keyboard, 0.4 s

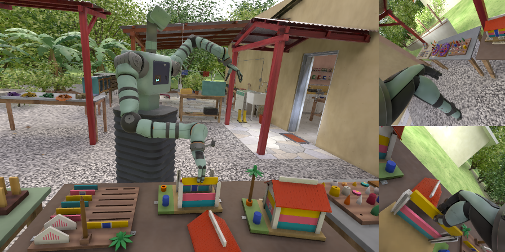R 71 427 714, 0 100 -4, 8 -4 -100, 2, tips 13 32 104, 18 46 106, 3 47 105. L 305 49 1384, 0 100 0, -93 0 38, 81, tips 13 10 103, 18 -89 104, 3 -90 105. Base. Camera 1280, 2 27 96, 100 -6 0

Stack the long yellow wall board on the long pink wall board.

R> f11 x2
